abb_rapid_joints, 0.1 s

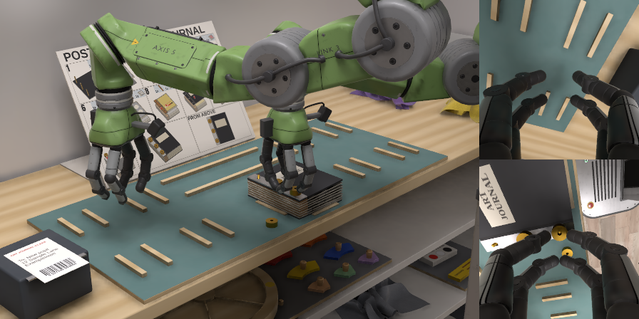R joints -44 -15 43 76 132 131 9, 349 65 74, 0 0 -100, -98 21 0, 19, tips 18 -17 146, 18 17 146, -18 8 143, -18 -8 143. L joints 18 -17 74 40 41 -120 -49, 482 330 109, 0 0 -100, -32 95 0, 32, tips 18 24 147, 18 -24 146, -18 -24 147, -18 24 146. Torso joints 774. Base. Camera -495 939 626, 69 -62 -38, -67 -74 -2
T_ROB_R: MoveAbsJ [-44.4,-14.7,42.9,75.9,132.3,130.9,8.8], vmax, fine, tool0;
T_ROB_R: g_MoveTo 18.8;
T_ROB_R: Set_thumb [18.1,-17.3,146.2];
T_ROB_R: Set_index [18.4,17.5,146.5];
T_ROB_R: Set_middle [-18.4,7.8,143.4];
T_ROB_R: Set_ring [-18.4,-8.0,143.3];
T_ROB_L: MoveAbsJ [18.3,-16.7,74.1,39.9,40.9,-119.7,-48.7], vmax, fine, tool0;
T_ROB_L: g_MoveTo 32.5;
T_ROB_L: Set_thumb [18.5,24.1,146.7];
T_ROB_L: Set_index [18.4,-24.4,146.2];
T_ROB_L: Set_middle [-18.4,-23.8,146.7];
T_ROB_L: Set_ring [-18.4,23.8,146.4];
Set_torso [774.2];
Set_base [0.0,0.0,0.0];

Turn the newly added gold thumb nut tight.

T_ROB_R: MoveAbsJ [-45.3,-18.2,47.3,74.4,133.0,130.0,-18.6], vmax, fine, tool0;
T_ROB_R: g_MoveTo 24.7;
T_ROB_R: Set_thumb [18.1,-21.3,146.2];
T_ROB_R: Set_index [18.4,20.5,146.5];
T_ROB_R: Set_middle [-18.4,16.8,144.4];
T_ROB_R: Set_ring [-18.4,-16.0,144.3];
T_ROB_L: Set_thumb [18.5,23.3,146.6];
T_ROB_L: Set_index [18.4,-25.0,147.0];
T_ROB_L: Set_middle [-18.4,-23.5,146.8];
T_ROB_L: Set_ring [-18.4,23.1,146.3];
Set_base [0.0,-0.2,0.0];
